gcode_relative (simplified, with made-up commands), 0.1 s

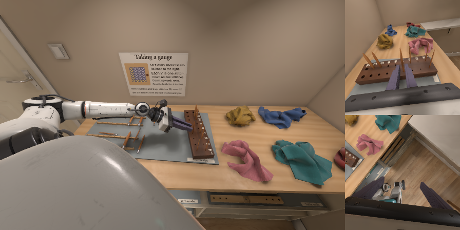R 274 -280 331, 15 4 -99, -29 -95 -8, 128. L 495 269 98, 62 -60 -51, -69 -72 0, 17. Base. Head 42 41. Camera 132 57 544, 56 51 -66, 67 -74 0

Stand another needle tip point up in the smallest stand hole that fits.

T2 G91 G1 X-6.0 Y5.3 Z4.6 A-0.3 B0.4 C0.1 S16.8
